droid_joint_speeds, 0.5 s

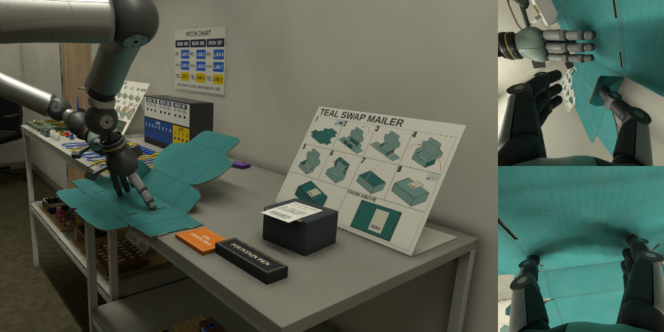R joints 97 14 -119 106 -57 -25 87, 544 -22 21, 42 8 -91, -3 100 7, 126, tips 0 -77 144, 23 75 146, 0 74 147, -23 74 147. L joints 61 61 -88 95 -14 34 22, 566 133 92, 22 -92 -32, 46 39 -80, 59, tips 0 39 145, 23 -38 147, 0 -38 147, -23 -38 146. Torso joints 752. Base. Camera 82 -1060 367, 61 76 -22, 78 -62 4

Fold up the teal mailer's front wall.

[-0.02, -0.05, 0.09, -0.35, -0.12, 0.61, -0.23, 0.07, 0.000, 0.002, 0.002, 0.000, -0.002, 0.000, 0.000, 0.000, 0.000, 0.000, 0.000, 0.000, -0.42, 0.57, 0.10, 0.71, 0.28, -0.41, 0.62, 0.53, 0.000, 0.000, 0.000, 0.000, 0.000, 0.000, 0.000, 0.000, 0.000, 0.000, 0.000, 0.000, 0.000, 0.000, 0.000, 0.000]
